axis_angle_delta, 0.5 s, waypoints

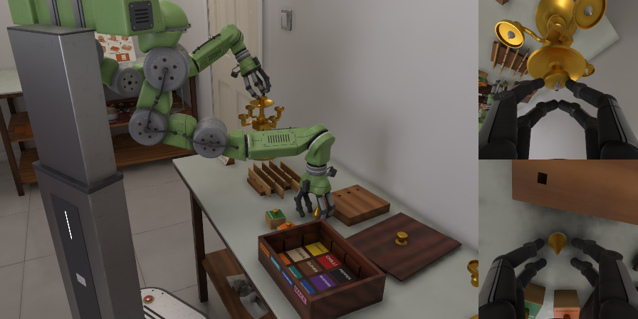R 345 -509 799, 0 0 -100, -21 -98 -1, 41, tips 19 -29 147, 18 28 147, -18 28 147, -18 -28 147. L 677 -92 1051, 9 -55 -83, 99 13 2, 31, tips 18 18 146, 18 -29 147, -18 -7 142, -18 7 142. Base. Camera -650 -1003 1495, 71 56 -42, 61 -79 -2

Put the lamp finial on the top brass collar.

right position: 0.0 0.0 -0.1; rotation: -0.46 0.02 0.89 0.4; gripper: 3.3; thumb: 0.0 0.6 0.0; index: 0.0 -0.6 0.0; middle: 0.0 -0.6 0.0; ring: 0.0 0.6 0.0
left position: 0.0 0.0 0.0; rotation: -0.31 0.86 -0.40 0.8; gripper: 1.3; thumb: 0.1 -0.5 -0.1; index: 0.0 1.2 -0.3; middle: 0.0 -0.5 0.1; ring: 0.0 0.5 0.2
base: 0.0 0.0 0.0
